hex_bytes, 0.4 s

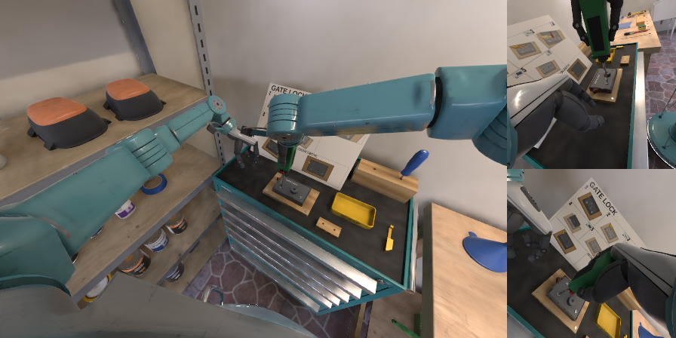R 100 356 387, 4 100 3, 46 -5 89, 36, tips 16 20 124, 24 72 126, 6 71 125. L -19 450 452, 5 91 -42, -99 0 -12, 13, tips 15 -27 124, 15 -66 125, 6 -44 74. Base. Camera 543, 0 73 69, 100 0 0

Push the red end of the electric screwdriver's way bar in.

801800821800800800C897FA8337DC8027E27F27FF7EA7E4800800800800800800DF0800800800800800800800800800800800800
